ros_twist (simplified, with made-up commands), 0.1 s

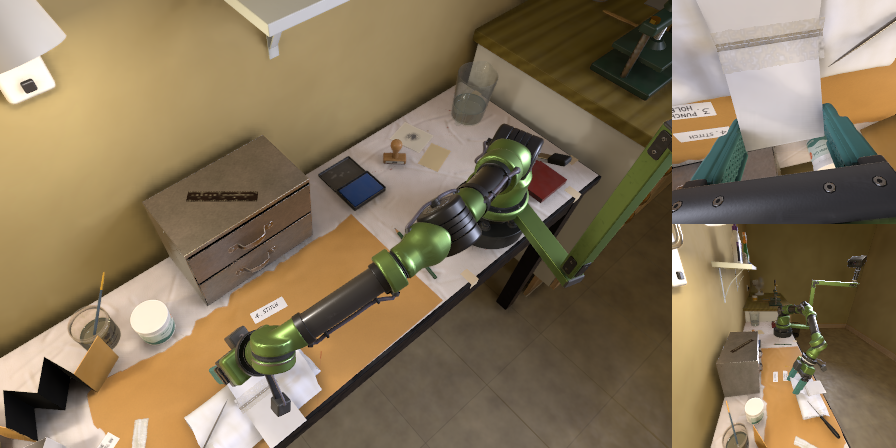R 610 132 57, 28 -39 -87, 91 40 11, 74. Camera 566 492 921, -22 -53 -82, -93 37 0

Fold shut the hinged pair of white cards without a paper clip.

twist: {linear: {x: -0.009, y: 0.033, z: 0.035}, angular: {x: -0.66, y: -0.23, z: 0.00}}
gripper: {position: 0.072}
